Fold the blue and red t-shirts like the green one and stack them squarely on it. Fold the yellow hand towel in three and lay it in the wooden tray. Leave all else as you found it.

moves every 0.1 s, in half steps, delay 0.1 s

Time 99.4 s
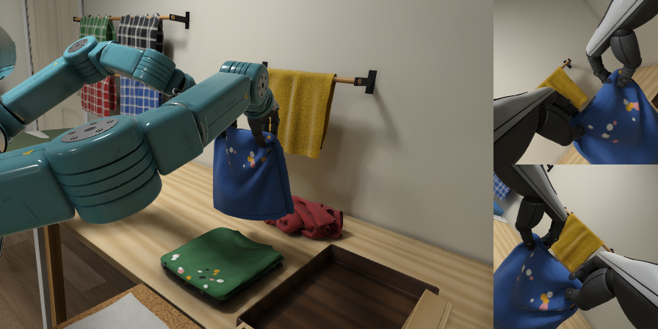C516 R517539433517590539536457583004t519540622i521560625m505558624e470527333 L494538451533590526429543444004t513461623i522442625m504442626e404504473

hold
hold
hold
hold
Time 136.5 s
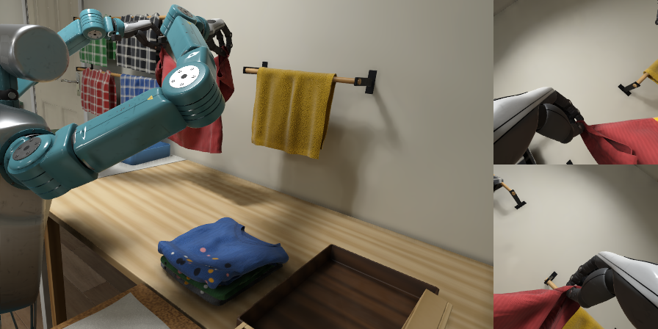C516 R486491511539564566532423555000t516543623i523553625m504552623e481514405 L427491559558564550451576458000t515456622i522442625m504444624e326516539

R500500500 L500500500
Re500490494 Le493490498
Re499484490 Le491486497
Re498480488 L500500500e489482497
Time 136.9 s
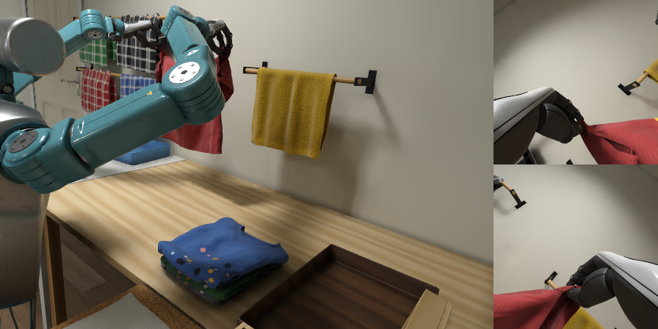C516 R486491512539564566532423555000t516543623i523553625m504552623e481512404 L427491559558564550451576458000t515456622i522442625m504444624e325515539

R499502498e499482490 Le489484497
R502504501e499482490 Le489482497
Re499480490 Le488480495
Re496476489 Le488478495
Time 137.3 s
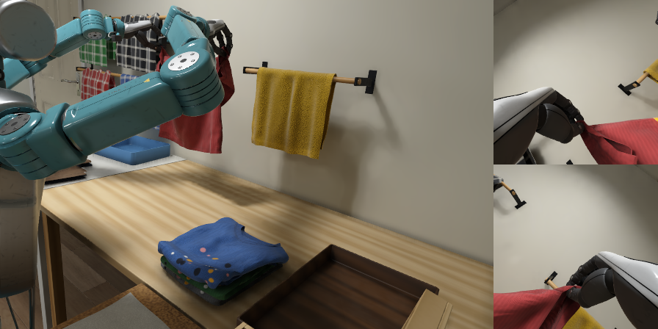C516 R486491512539564566532423555000t516543623i523553625m504552623e481508402 L427491559558564550451577458000t515456622i522442625m504444624e323511538

Re496476489 Le490480495
Re497478490 Le491482497
Re498478492 Le490480495
Re498478492 Le490480495
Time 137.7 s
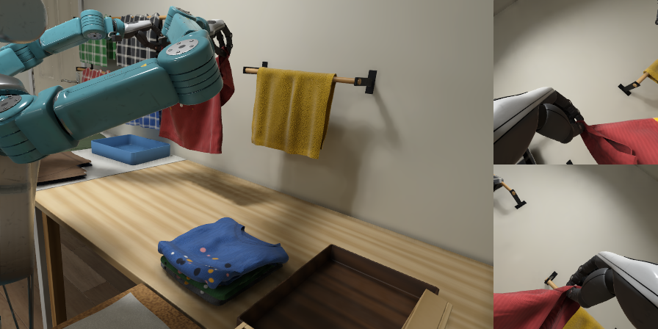C516 R486491512539564566532423555000t516543623i523553625m504552623e480503400 L428491559558564550451576458000t515456622i522442625m504444624e321507537

Re498478492 Le492480494
Re498478492 Le492478494
Re498476492 Le492476494
Re496474493 Le492476494
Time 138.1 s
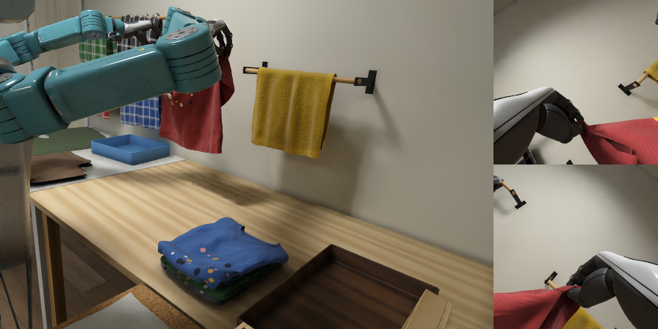C516 R486491512539564566532423555000t516543623i523553625m504552623e480498398 L427491559558564550451576458000t515456622i522442625m504444624e319502536

Re496476493 Le492480494
R500500500e496480495 Le496482493
Re496480495 L500498500e496480493
Re496480495 Le496480493
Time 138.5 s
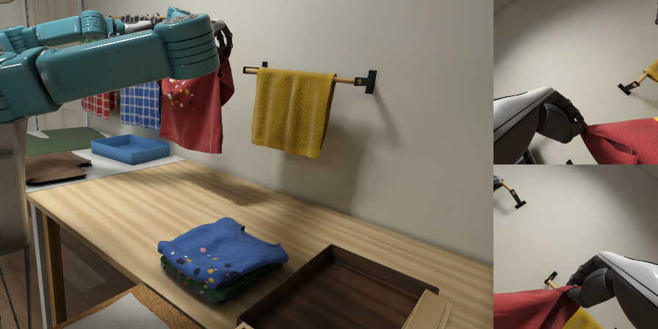C516 R486491512539564566532423555000t516543623i523553625m504552623e479493396 L427491559558564550451576458000t515456622i522442625m504444624e317498535

Re496478495 Le494480494
Re496474495 L500500500e494476494
Re497478497 Le496480495
Re498484499 Le499486496
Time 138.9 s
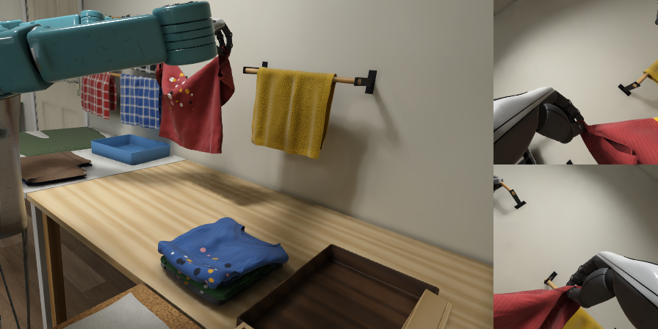C516 R486491511539564566532423555000t516543623i523553625m504552623e478488395 L427491559558564550451577458000t515456622i522442625m504444624e316493534

R500498500e498488499 Le497488497
Re498490499 L500496500e497490497
Le501492498
hold
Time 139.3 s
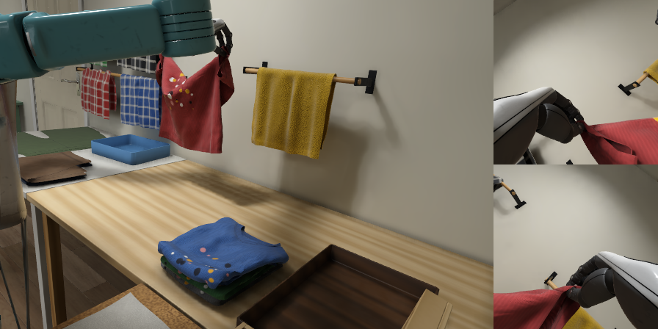C516 R486491511539564566532423555000t516543623i523553625m504552623e478486395 L427491559558564550452576458000t515456622i522442625m504444624e315490533

hold
hold
hold
hold
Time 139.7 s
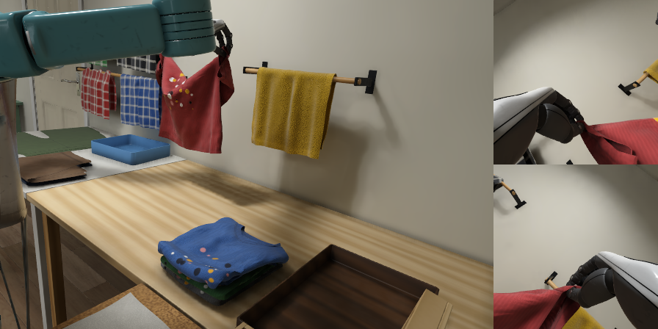C516 R486491511539564566532423555000t516543623i523553625m504552623e478486395 L427491559557565550451576458000t515456622i522442625m504444624e315490533

hold
L500500500
hold
R500500500 L498502501
R501510498498500501500 L495510504499500502500
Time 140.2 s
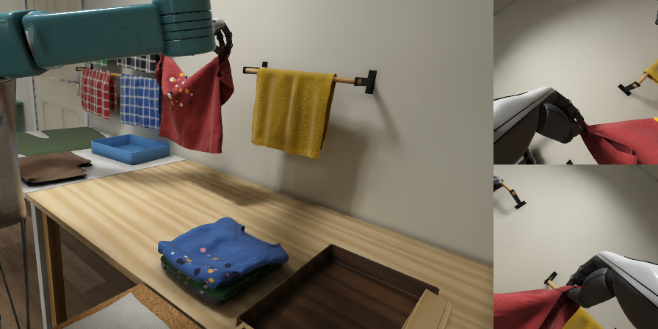C516 R486491511539564566532423555000t516543623i523553625m504552623e478485395 L427491559558564550451576458000t515456622i522442625m504444624e315490533

R503522497497502503500 L490522509497500503500
R505528496495502504500 L487528512495498504500
R506528498495500504500 L485528513495498504500
R505528496495500504500 L486528510497498505500
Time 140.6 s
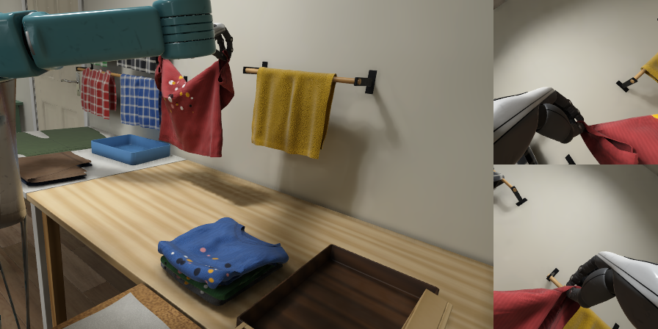C516 R487495511539566564534425557000t516543623i523553625m504552623e478487395 L426495560556567549450575456000t515456622i522442625m504444624e314491533

R505528496495502504500e500500500 L486528510497498505500
R505528496494502502500 L487526512497498505500
R505528496494502502500 L487526512495500504500
R505530496495502504500 L486528510495500504500
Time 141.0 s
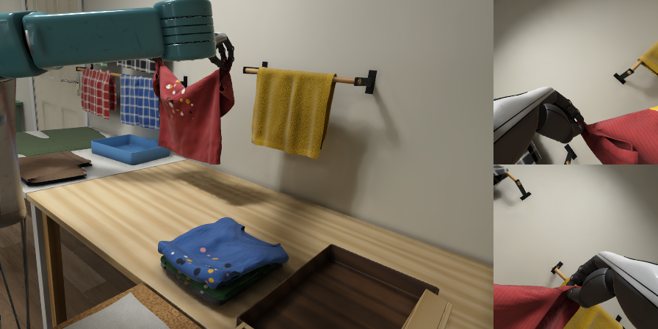C516 R488501510538569562536428559000t516543623i523553625m504552623e478488394 L423501563553570548448572453000t515456622i522442625m504444624e311493533

R506528498495502504500 L486528510495498506500
R506528498495500504500 L487528512497498505500e487500500
R505528496495500504500m500496499 L487528512497498503500
R507528496495502504500 L486528510495498504500
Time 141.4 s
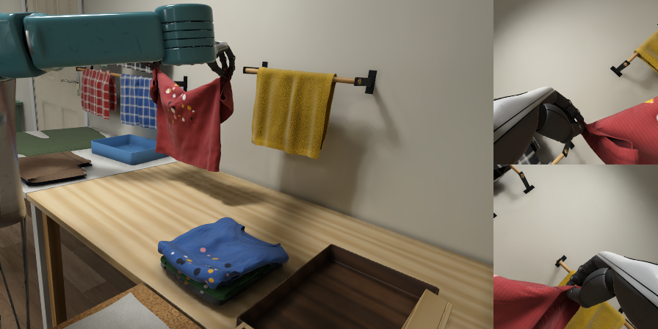C516 R489507510536573558538431562000t516543623i523553625m504552623e478490394 L420507565550573546446568451000t515456622i522442625m504444624e309495534

R505528496495502504500 L488530510495500506500
R505528496495502504500 L487528512497500505500
R505526496494502502500 L487526512497498503500
R504516499 L492516507
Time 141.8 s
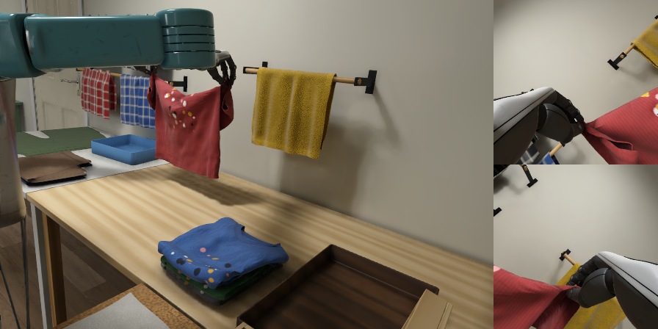C516 R490513509535576555541435564000t516543623i523553625m504552624e479491394 L417513567548576545444565449000t515456622i522442625m504444624e307496534

L498504501498500501500
hold
L500498500
hold
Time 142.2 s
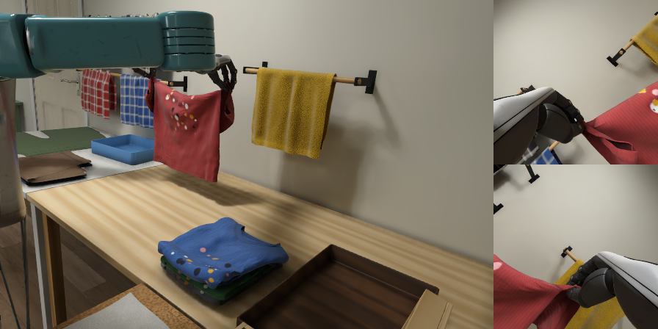C516 R490516508535577554542436564000t516543623i523553625m504552624e479492395 L416516568547577544444564447000t515456622i522442625m504444624e306497534

hold
hold
R500498500
hold
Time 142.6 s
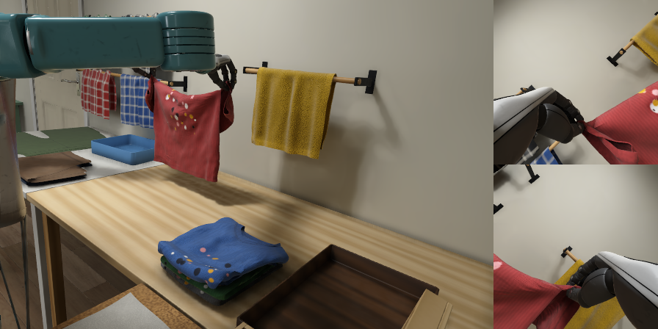C516 R490516508535577554542436564000t516543623i523553625m504552624e479492395 L416516568547577544444564447000t515456622i522442625m504444624e306497534

hold
hold
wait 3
R504518507499500502500 L504520507499500502500
R510538514497500503500e498508515 L510538512
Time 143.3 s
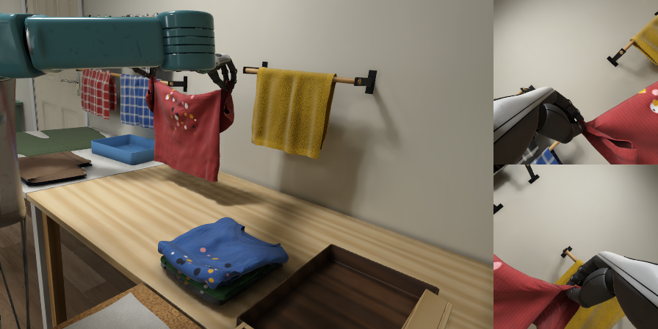C516 R490515508535577554541436564000t516543623i523553625m504552624e479492395 L416516568547577544444564447000t515456622i522442625m504444624e306497534

R510546514497500503500 L510546514497500503500
R507542510497500503500 L507544510497500503500
R506540505496500501500 L504540507497500503500
R503536503496500501500 L504536505497500503500e508506500
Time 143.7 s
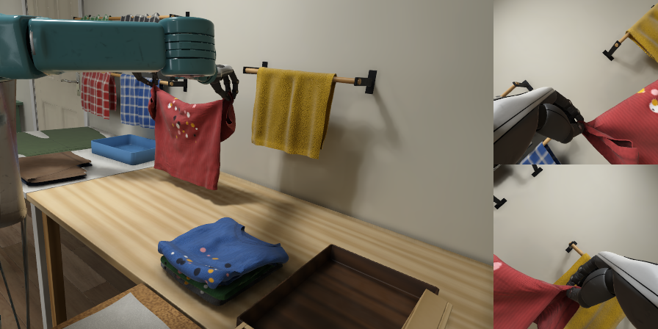C516 R492524511533579552543438566000t516543623i523553625m504552624e478495398 L418524571545579542443562446000t515456622i522442625m504444624e308501534

R503534503495500504500 L501534504497500503500
R502530501 L500530500497500505500
R497528497497500503500 L497528497
R494522494497500503500 L496522495497500503500
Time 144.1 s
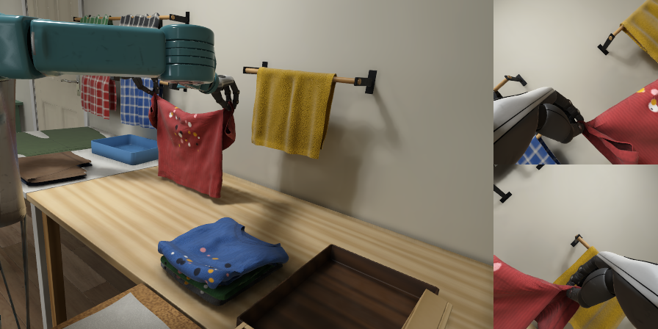C516 R493531511532581550544441568000t516543623i523553625m504552624e478498399 L418532571543581540441559445000t515456622i522442625m504444624e310503534

R492518488496500501500 L491518490497500503500
R488518483494500502500 L487516483497500503500
R483518480 L483516480497500503500
R481518479497500503500e504498484 L483516478497500503500
